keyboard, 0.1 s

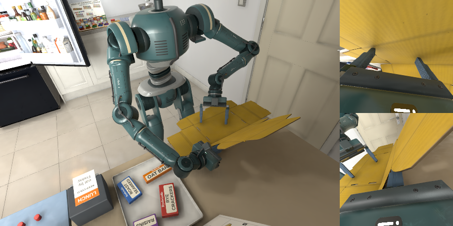R 165 609 505, 80 20 57, 58 4 -82, 0. L 164 635 693, -13 76 -63, 98 1 -19, 110. Base. Camera 1513, -5 63 77, 100 8 0

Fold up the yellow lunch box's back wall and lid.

R> a2 r6 w7 q1 L> f1 i1 j1
